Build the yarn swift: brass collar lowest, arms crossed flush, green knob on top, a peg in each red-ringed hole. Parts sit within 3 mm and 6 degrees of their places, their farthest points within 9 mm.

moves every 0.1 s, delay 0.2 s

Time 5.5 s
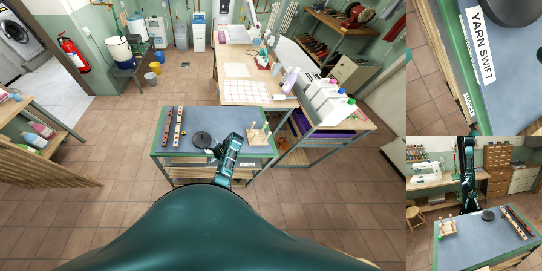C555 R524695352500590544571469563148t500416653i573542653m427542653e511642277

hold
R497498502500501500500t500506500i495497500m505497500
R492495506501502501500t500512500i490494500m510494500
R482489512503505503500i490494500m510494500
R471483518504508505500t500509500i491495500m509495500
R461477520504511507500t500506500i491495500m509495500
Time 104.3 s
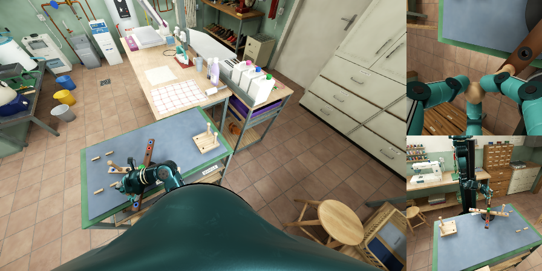C555 R418658286442580483581559499016t500486652i513508650m483510652e497650245

R499494501498500500500t500512493i483490489m517490488
R500491502497500500500
R501492503497500500500t500496505i505503506m495503506
Ri504502505m496502505
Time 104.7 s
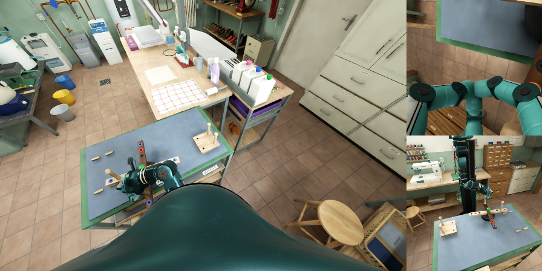C555 R418657286443579480581558497000t500494648i506503647m493504648e496650247

Rt500498503i503502504m498501504
Rt500503501i499499502m502499501
Rt500501500i501501500m499500500
R503496500t500491500i506503500m494504500
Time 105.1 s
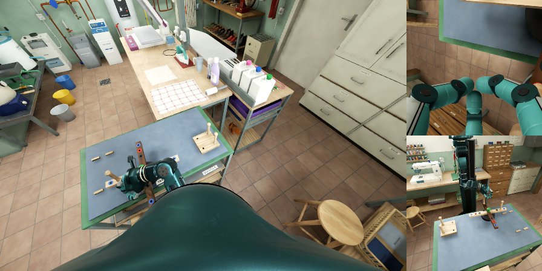C555 R418656286443579479581558497003t500492652i509505653m491505652e496650247

R506492501500499501500t500484500i511507500m489507500
R512484503501498502500t500481500i514508500m486508500
R520476504502497504500
R531473507502497505500
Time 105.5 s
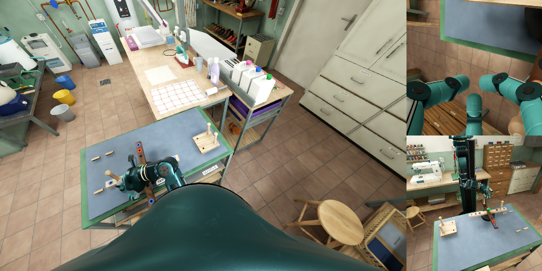C555 R422651287442578479580560499031t500476652i520511652m480511652e496650248

R540476508502497505500
R541485508501497504500
R535493507501497504500
R522502505501497503500
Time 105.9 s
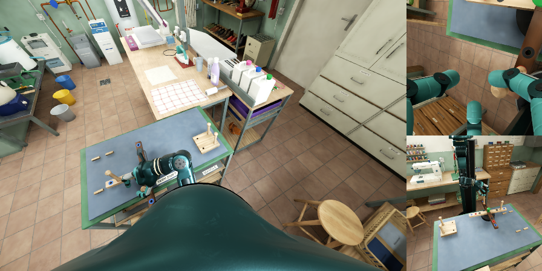C555 R437643290437575479576565503040t500472652i524514652m476514652e496649250

R509509502
R501509500
hold
hold
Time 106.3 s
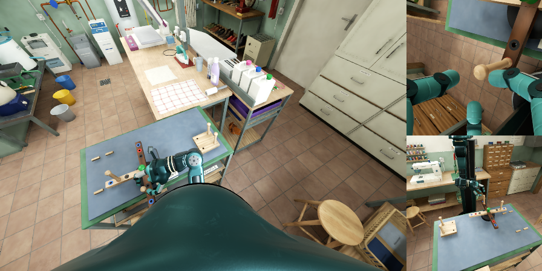C555 R441645290436573478574567506040t500472652i524514652m476514652e497650249

hold
R498505500
R495511499t500505498i495497498m505497498
R490518497t500502500i499499500m501499500
R488521495t500504499i495497499m505497499
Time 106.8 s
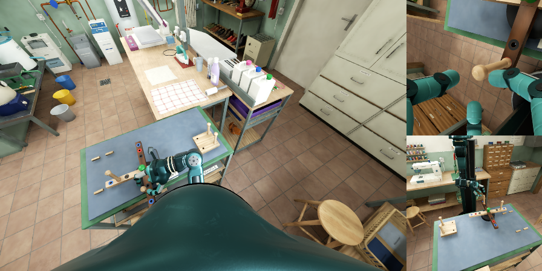C555 R440646290436573478574567506040t500472652i524514652m476514652e497650247

R489519496t500509497i489494495m511494495
R493513497t500501500i498499500m502499500
R497507499t500497502i504502502m496502502
hold
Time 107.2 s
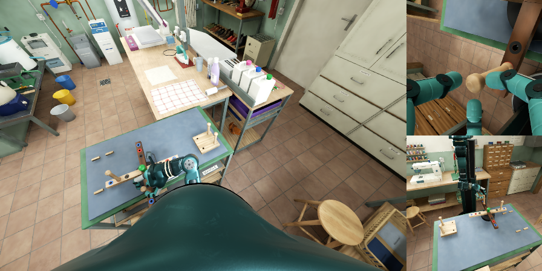C555 R436654289436574478574567506023t500479650i516509649m484509649e498650243

R500500500t500497501
Rt500499500
hold
R499499500
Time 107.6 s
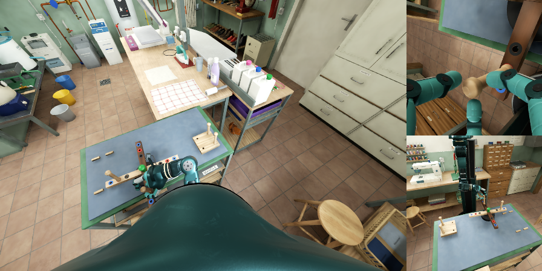C555 R435655289436574478574567506035t500474652i522513652m478513653e498650243

R499499500500499501500
R499499500
hold
hold
Rt500505500i496498500m504497500
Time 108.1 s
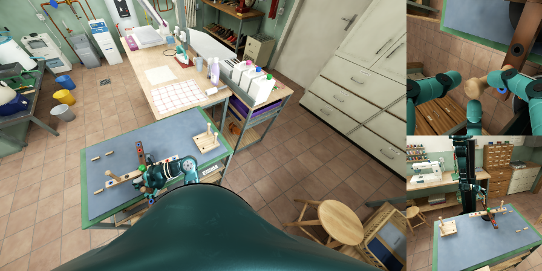C555 R435655289435573477574567506036t500474652i522513652m478513653e498650243

hold
Rt500505500i496498500m505497500
Rt500505500i496497500m505497500
Rt500505500i496498500m505497500
Rt500505500i496497500m505497500
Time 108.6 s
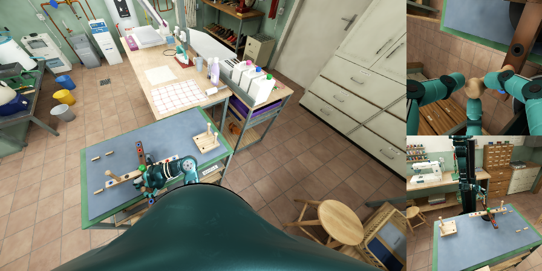C555 R435655289435573477574567506023t500481653i518510653m483510653e498650243

Rt500501500i495497500m501500500
Rt500508496i490494495m511494494
Rt500516491i480488487m521488486
Rt500517491i479488486m522487486
Rt500515492i481489488m520488488
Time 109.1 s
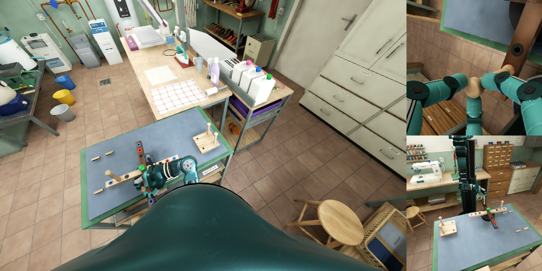C555 R435655289436573477574567506018t500483652i515509653m485509652e498650243

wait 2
R499502500501500499500
R498504499501500498500
R497506499501500497500
R497507499t500516492i480489487m521488487
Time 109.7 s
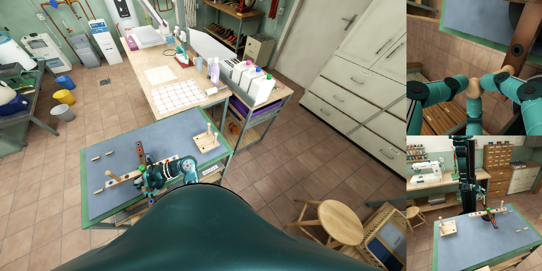C555 R434655289436574478575566507018t500483652i515509652m485509652e498650243

R498506500500500498500t500518491i478487485m523486485
Rt500521489i476486483m526485483
Rt500522488i475485482m526484482
hold
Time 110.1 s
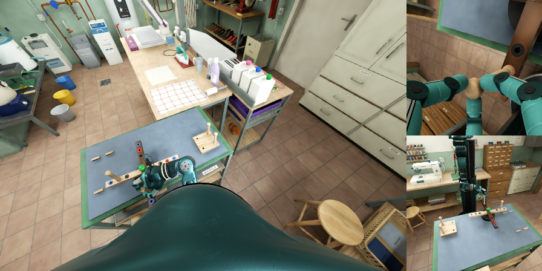C555 R434656289438575478576565507017t500483652i514508652m485508652e498650244

Rt500521488
R499502501499500499500
R498499502498500498500
R498497504496500498500
R498495505496500498500
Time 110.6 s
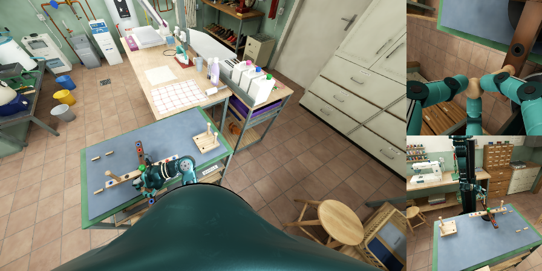C555 R433655289439575477577564506017t500484652i515508652m485508652e498650245

R498495505496500498500t500519490i477487484m524486484
R498495503497500498500t500515493i482489489m519488489
R499497502m519488489
hold
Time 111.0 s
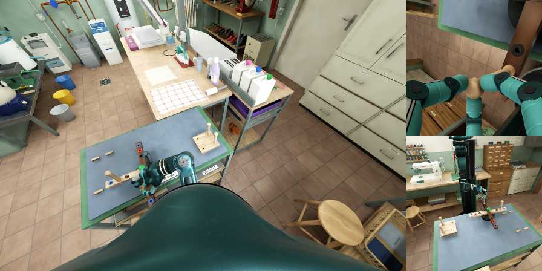C555 R433654290440576473578562503017t500484652i515509652m485508652e496650249

Rm519488488
hold
Rt500511495i486492492m515491492
Rt500504499i495497498m505497498
Rt500499500i501500500m499500500
Rt500499500
Rt500498499i501501499m499501499
Rt500498499i502501499m498501499
Rt500494500i505503500m495503500
